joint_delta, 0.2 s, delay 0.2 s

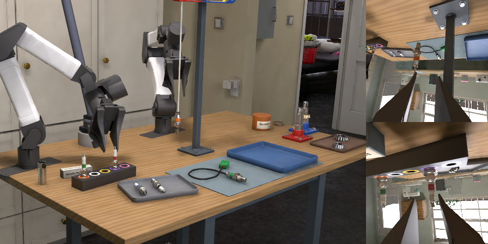R joints 54 -20 143 32 150 56, 296 -192 85, 82 -34 -46, 33 94 -9, 36. L joints 34 -50 129 52 89 -5, 227 185 189, 62 -45 -65, 62 78 5, 33. Camera 1371 -1184 514, -62 75 -23, 77 64 4

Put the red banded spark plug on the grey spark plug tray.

R484499530422491473500
